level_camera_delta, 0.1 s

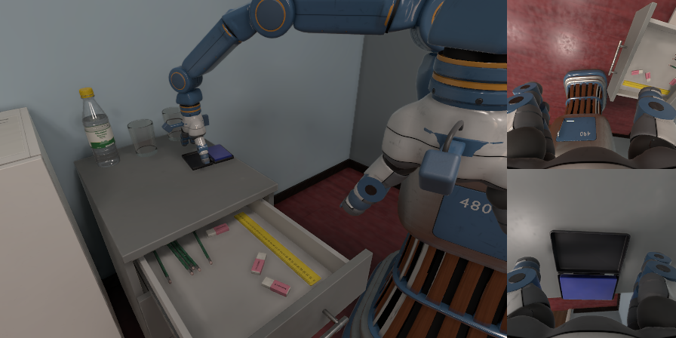R -198 406 853, -1 100 1, -49 -2 87, 115, tips 0 -76 112, 15 75 115, -15 75 115. L 154 186 213, 0 100 0, -80 0 60, 115, tips 0 72 116, 15 -71 117, -15 -71 117. Camera 1048, -2 50 87, 100 5 0

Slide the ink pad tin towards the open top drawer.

R500500500t500505503i500497501m500497501
